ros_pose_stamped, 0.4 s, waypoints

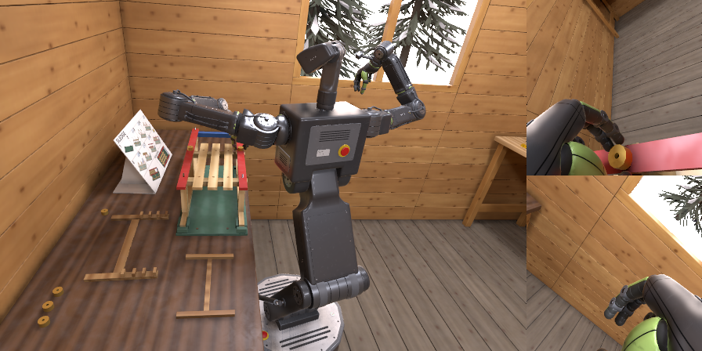R 359 -402 479, 0 0 -100, 98 -18 0, 34, tips 15 22 125, 24 71 126, 6 72 126, -10 40 66, -22 39 60. L 381 186 221, 3 0 -100, -13 99 0, 30, tips 15 -24 124, 23 -69 126, 6 -69 125, -10 -40 66, -21 -38 59. Base. Camera -917 616 831, 80 -35 -48, -36 -93 7
right_pose: {position: {x: 0.3591, y: -0.4025, z: 0.4791}, orientation: {x: -0.767, y: -0.642, z: 0.000, w: 0.000}}
right_gripper: {position: 0.0342}
right_thumb: {thumb_x: 0.0152, thumb_y: 0.0222, thumb_z: 0.1247}
right_index: {index_x: 0.0241, index_y: 0.0711, index_z: 0.1259}
right_middle: {middle_x: 0.0060, middle_y: 0.0716, middle_z: 0.1255}
right_ring: {ring_x: -0.0098, ring_y: 0.0400, ring_z: 0.0659}
right_little: {little_x: -0.0215, little_y: 0.0388, little_z: 0.0598}
left_pose: {position: {x: 0.3813, y: 0.1865, z: 0.2211}, orientation: {x: -0.064, y: 0.998, z: 0.002, w: 0.015}}
left_gripper: {position: 0.0302}
left_thumb: {thumb_x: 0.0153, thumb_y: -0.0241, thumb_z: 0.1241}
left_index: {index_x: 0.0233, index_y: -0.0693, index_z: 0.1256}
left_middle: {middle_x: 0.0061, middle_y: -0.0694, middle_z: 0.1249}
left_ring: {ring_x: -0.0099, ring_y: -0.0405, ring_z: 0.0658}
left_little: {little_x: -0.0214, little_y: -0.0385, little_z: 0.0591}
base: {forward: 0.0000, left: 0.0000, turn_left: 0.000}

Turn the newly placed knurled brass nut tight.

right_pose: {position: {x: 0.3602, y: -0.4033, z: 0.4786}, orientation: {x: -0.768, y: -0.640, z: 0.002, w: 0.002}}
right_gripper: {position: 0.0346}
right_thumb: {thumb_x: 0.0152, thumb_y: 0.0220, thumb_z: 0.1247}
right_index: {index_x: 0.0241, index_y: 0.0715, index_z: 0.1259}
right_middle: {middle_x: 0.0059, middle_y: 0.0713, middle_z: 0.1256}
right_ring: {ring_x: -0.0099, ring_y: 0.0399, ring_z: 0.0659}
right_little: {little_x: -0.0211, little_y: 0.0387, little_z: 0.0593}
left_pose: {position: {x: 0.3798, y: 0.1846, z: 0.2207}, orientation: {x: -0.340, y: 0.940, z: -0.001, w: 0.009}}
left_gripper: {position: 0.0224}
left_thumb: {thumb_x: 0.0153, thumb_y: -0.0281, thumb_z: 0.1241}
left_index: {index_x: 0.0234, index_y: -0.0633, index_z: 0.1256}
left_middle: {middle_x: 0.0061, middle_y: -0.0654, middle_z: 0.1249}
left_little: {little_x: -0.0211, little_y: -0.0385, little_z: 0.0592}
base: {forward: -0.0001, left: -0.0001, turn_left: -0.001}
